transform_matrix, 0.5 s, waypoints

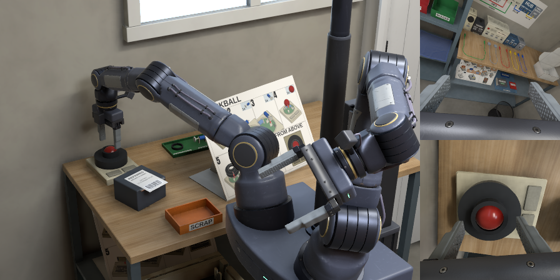R 260 -772 105, 0 0 -100, -26 97 0, 72. L 347 332 520, 84 -29 -45, -10 -91 40, 110. Base. Camera 943 1181 1172, -42 -78 -46, -88 48 0
right matrix: -0.966 -0.259 0.000 0.260 -0.259 0.966 0.003 -0.772 -0.001 0.003 -1.000 0.105; gripper: 0.072
left matrix: 0.531 -0.103 0.841 0.347 0.289 -0.911 -0.294 0.332 0.797 0.399 -0.454 0.520; gripper: 0.110
base: 0.000 0.000 0.000

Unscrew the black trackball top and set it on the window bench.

right matrix: -0.955 -0.298 -0.001 0.260 -0.298 0.955 -0.003 -0.772 0.002 -0.002 -1.000 0.067
left matrix: 0.530 -0.103 0.842 0.347 0.290 -0.911 -0.294 0.332 0.797 0.400 -0.453 0.520
